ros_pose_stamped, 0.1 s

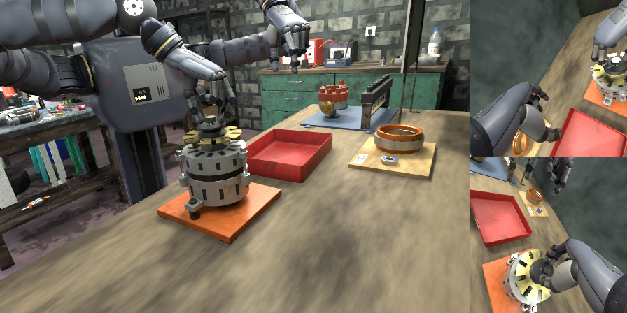R 512 -39 207, 0 -1 -100, 61 79 -1, 27, tips 15 26 125, 24 67 126, 6 68 126, -10 40 66, -21 39 59. L 511 179 274, 0 0 -100, -97 25 0, 45, tips 15 -6 125, 15 -87 125, 6 -44 74, -10 -40 66, -21 -39 60. Camera 1002 -344 345, -75 55 -37, 62 78 -9
right_pose: {position: {x: 0.5119, y: -0.0390, z: 0.2067}, orientation: {x: 0.323, y: 0.946, z: -0.004, w: 0.001}}
right_gripper: {position: 0.0269}
right_thumb: {thumb_x: 0.0155, thumb_y: 0.0260, thumb_z: 0.1246}
right_index: {index_x: 0.0240, index_y: 0.0674, index_z: 0.1257}
right_middle: {middle_x: 0.0063, middle_y: 0.0684, middle_z: 0.1256}
right_ring: {ring_x: -0.0101, ring_y: 0.0405, ring_z: 0.0658}
right_little: {little_x: -0.0213, little_y: 0.0389, little_z: 0.0593}
left_pose: {position: {x: 0.5111, y: 0.1791, z: 0.2737}, orientation: {x: 0.612, y: -0.791, z: -0.001, w: 0.002}}
left_gripper: {position: 0.0445}
left_thumb: {thumb_x: 0.0150, thumb_y: -0.0060, thumb_z: 0.1246}
left_index: {index_x: 0.0151, index_y: -0.0875, index_z: 0.1252}
left_middle: {middle_x: 0.0063, middle_y: -0.0436, middle_z: 0.0738}
left_ring: {ring_x: -0.0098, ring_y: -0.0400, ring_z: 0.0664}
left_little: {little_x: -0.0213, little_y: -0.0390, little_z: 0.0597}

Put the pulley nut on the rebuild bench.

right_pose: {position: {x: 0.5114, y: -0.0380, z: 0.2075}, orientation: {x: 0.501, y: 0.865, z: -0.001, w: -0.003}}
right_thumb: {thumb_x: 0.0153, thumb_y: 0.0260, thumb_z: 0.1246}
right_index: {index_x: 0.0240, index_y: 0.0673, index_z: 0.1257}
right_middle: {middle_x: 0.0063, middle_y: 0.0687, middle_z: 0.1255}
right_ring: {ring_x: -0.0102, ring_y: 0.0406, ring_z: 0.0654}
right_little: {little_x: -0.0216, little_y: 0.0389, little_z: 0.0586}
left_pose: {position: {x: 0.5114, y: 0.1792, z: 0.2737}, orientation: {x: 0.612, y: -0.791, z: 0.000, w: 0.002}}
left_thumb: {thumb_x: 0.0150, thumb_y: -0.0063, thumb_z: 0.1246}
left_index: {index_x: 0.0152, index_y: -0.0875, index_z: 0.1251}
left_middle: {middle_x: 0.0063, middle_y: -0.0436, middle_z: 0.0739}
left_ring: {ring_x: -0.0099, ring_y: -0.0406, ring_z: 0.0662}
left_little: {little_x: -0.0207, little_y: -0.0388, little_z: 0.0597}
